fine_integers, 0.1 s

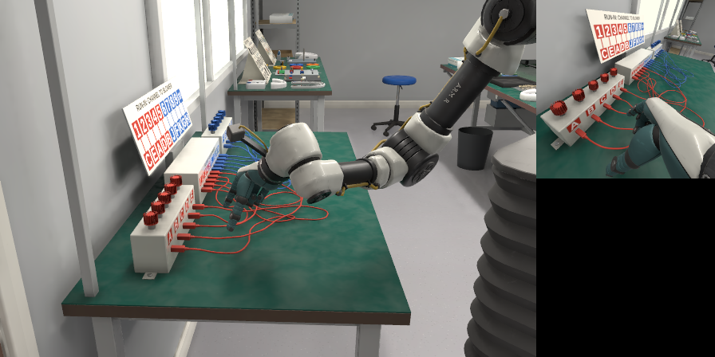R 391 -530 108, 42 -27 -87, -53 -85 1, 62, tips 15 -5 125, 15 100 126, 6 44 74, -10 40 66, -22 39 59. Base. Camera 903 186 507, -61 -71 -35, -76 65 -1
39119,-52960,10827,27888,-7941,7416,6220,1498,-547,12490,1513,9964,12559,620,4382,7398,-969,4013,6563,-2151,3892,5926,0,0,0

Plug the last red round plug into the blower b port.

37345,-48698,11836,29038,-5983,6824,7179,1498,-1247,12290,1507,10593,12428,617,4390,7330,-979,4014,6491,-2084,3978,5909,19,-15,0
